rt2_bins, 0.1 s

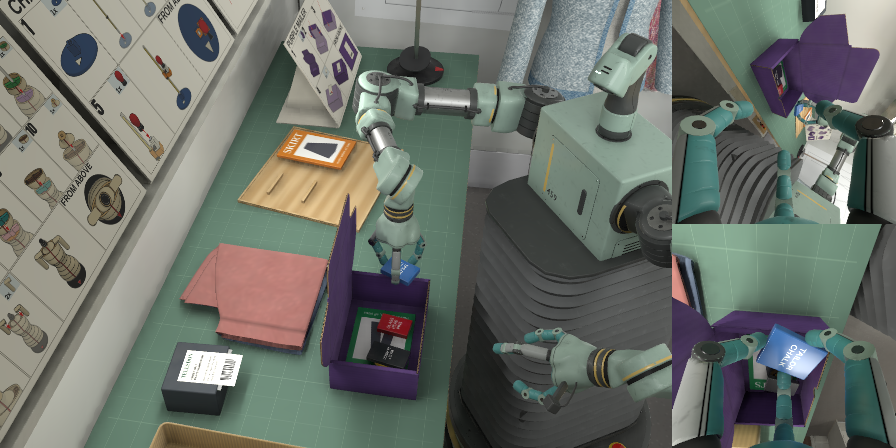R 446 -79 126, -1 -1 -100, -55 84 0, 53, tips 0 -31 145, 31 18 146, -32 19 146. L 398 308 241, 40 -75 -53, 71 -11 70, 80, tips 0 48 147, 41 -24 147, -41 -24 147. Base. Camera 961 969 1286, -25 -70 -67, -93 36 -2

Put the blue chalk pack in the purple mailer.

0 134 138 118 128 128 128 187 128 128 128 128 128 128 128 128 128 128 128 128 128 128 128 112 128 128 128 128 128 128 128 128 128 128 128 128
